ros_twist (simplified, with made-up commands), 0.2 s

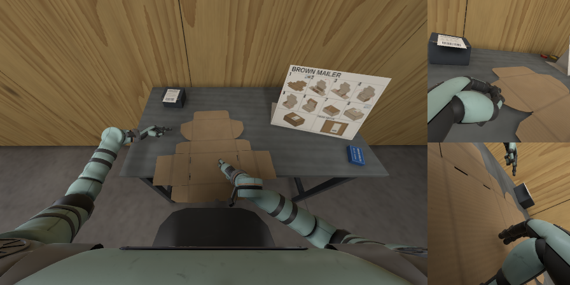R 341 -56 819, 27 -7 -96, 77 61 17, 81, tips 13 -11 103, 18 89 104, 4 89 105. L 502 235 860, -20 -83 -51, -98 19 6, 0, tips 28 -66 80, 24 -89 104, 5 -34 54. Base. Head 0 53. Camera 99 1 1425, 55 0 -83, 0 -100 0

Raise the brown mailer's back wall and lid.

right_twist: {linear: {x: -0.013, y: 0.001, z: -0.002}, angular: {x: 0.03, y: -0.66, z: -0.01}}
right_gripper: {position: 0.081}
right_thumb: {thumb_x: 0.000, thumb_y: 0.000, thumb_z: 0.000}
right_index: {index_x: 0.000, index_y: 0.000, index_z: 0.000}
right_middle: {middle_x: 0.000, middle_y: 0.000, middle_z: 0.000}
left_twist: {linear: {x: 0.021, y: -0.020, z: -0.006}, angular: {x: -0.09, y: 0.08, z: 0.03}}
left_gripper: {position: 0.000}
left_thumb: {thumb_x: 0.000, thumb_y: 0.000, thumb_z: 0.000}
left_index: {index_x: 0.000, index_y: 0.000, index_z: 0.000}
left_middle: {middle_x: 0.000, middle_y: 0.000, middle_z: 0.000}
cmd_vel: {linear: {x: 0.000, y: 0.000}, angular: {z: 0.00}}
head: {pan: 0.00, tilt: 0.00}
